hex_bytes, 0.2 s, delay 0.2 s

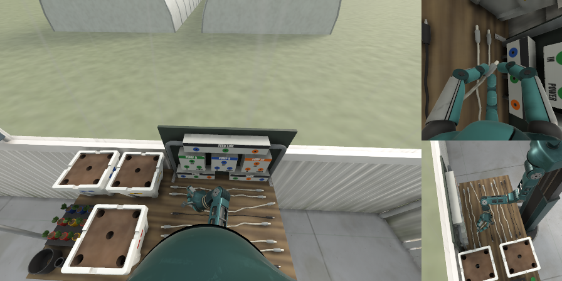R -113 808 337, -54 59 60, 48 -37 80, 16, tips 0 -15 155, 19 11 153, -11 6 152. Base. Camera 1652, 0 74 67, 100 0 0

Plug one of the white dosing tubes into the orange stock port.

7818A47716C1742901FDE800800800800800800800800800800800800
